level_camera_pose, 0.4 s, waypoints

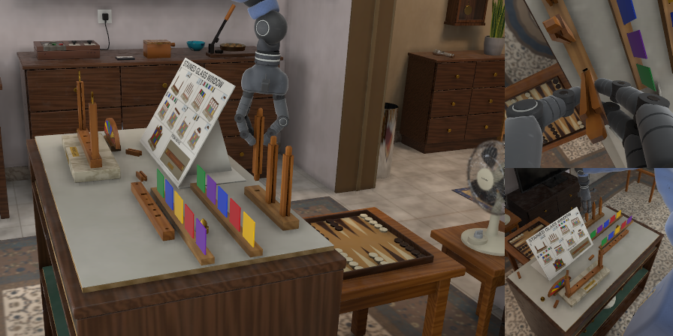R 34 436 1453, -6 100 -2, -99 -6 9, 7, tips 0 -17 177, 15 16 178, -15 8 177. Base. Camera 610, 1 34 94, 100 -4 0
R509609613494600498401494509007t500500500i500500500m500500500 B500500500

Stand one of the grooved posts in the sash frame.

R491574623494600497401494509000t500503499i500495498
